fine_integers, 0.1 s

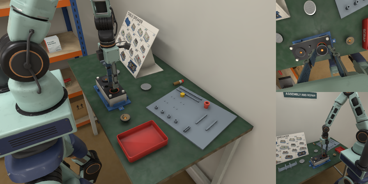R 307 195 121, 0 0 -100, 7 -100 0, 47. Base. Camera 119 -537 635, 31 72 -62, 91 -42 -3
30655,19453,12123,-31346,-1142,3,4663,0,0,0

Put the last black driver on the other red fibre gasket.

30759,19471,10446,-31405,-1150,-88,4267,-8,3,0
